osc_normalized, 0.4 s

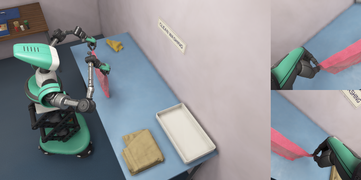R 476 -158 1135, -7 0 -100, 100 0 -7, 0, tips 10 45 121, 17 50 124, 6 45 63, -10 43 56, -22 42 51. L 479 170 1135, -6 0 -100, -100 0 6, 0, tips 16 -39 123, 17 -53 124, 7 -45 62, -10 -43 56, -22 -42 51. Base. Camera 190 -1274 2320, 28 57 -77, 91 -42 2

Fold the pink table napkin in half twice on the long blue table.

[0.200, -0.002, -0.176, -0.003, 0.058, 0.002, 1.00, 0.000, 0.000, 0.000, 0.000, 0.000, 0.000, 0.000, 0.000, 0.000, 0.000, 0.000, 0.000, 0.000, 0.000, 0.000, 0.197, -0.002, -0.182, 0.004, 0.058, -0.007, 1.00, 0.000, 0.000, 0.000, 0.000, 0.000, 0.000, 0.000, 0.000, 0.000, 0.000, 0.000, 0.000, 0.000, 0.000, 0.000, 0.000, 0.000, 0.000]
